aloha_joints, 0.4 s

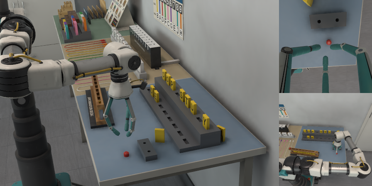R joints 80 95 -82 114 -91 85 -36, 359 -442 95, 0 0 -100, -56 -83 0, 30, tips 0 -21 199, 18 10 200, -19 11 200. Torso joints 327. Base. Camera 140 -1666 813, 21 89 -42, 97 -25 -6
[1.395, 1.654, -1.425, 1.997, -1.592, 1.490, -0.627, 0.17, 0.000, -0.021, 0.199, 0.018, 0.010, 0.200, -0.019, 0.011, 0.200, 0.327, 0.000, 0.000, 0.000]

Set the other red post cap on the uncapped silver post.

[1.313, 1.650, -1.488, 1.957, -1.647, 1.352, -0.655, 0.17, 0.000, -0.021, 0.200, 0.018, 0.010, 0.199, -0.018, 0.010, 0.200, 0.327, 0.000, 0.000, 0.000]
